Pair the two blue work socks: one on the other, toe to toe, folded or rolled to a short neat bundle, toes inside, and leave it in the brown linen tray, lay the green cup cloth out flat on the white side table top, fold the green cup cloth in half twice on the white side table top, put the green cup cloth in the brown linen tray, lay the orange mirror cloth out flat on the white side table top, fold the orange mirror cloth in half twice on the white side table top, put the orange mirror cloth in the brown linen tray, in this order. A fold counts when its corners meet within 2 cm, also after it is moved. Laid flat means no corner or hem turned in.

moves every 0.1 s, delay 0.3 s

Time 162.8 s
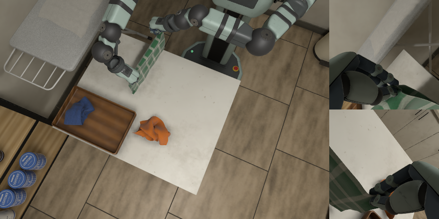C575 R467715341487599506590514459000t513532605i522540605m506542606r492536547e481646409 L492715396487599505590514459000t511467605i522461604m504458606r492464547e581668355

hold
hold
hold
hold
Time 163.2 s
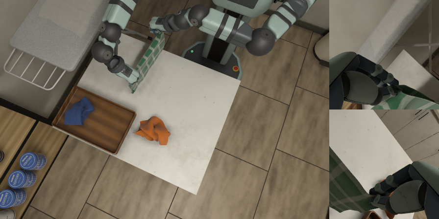C575 R467715341487599506590514459000t513532605i522540605m506542606r492536547e481646409 L492715396487599505590514459000t511467605i522461604m504458606r492464547e581668355

hold
hold
R510505497500499502500 L509505498501500502500
R519512493501499504500 L518512494502500504500
R526515490503500506500 L525516491503500506500
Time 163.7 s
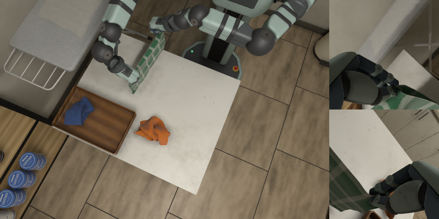C575 R467715341487599506590514459000t513532605i522540605m506542606r492536547e481646409 L492715396487599505590514459000t511467605i522461604m504458606r492464547e581668355

R529516488503500507500 L528516489504500507500
R531515487502500507500 L530515488504500507500e538528479
R532514487502500506500 L532514488504500507500e540528482
R533513487502500505500 L533513488503500507500e545528484
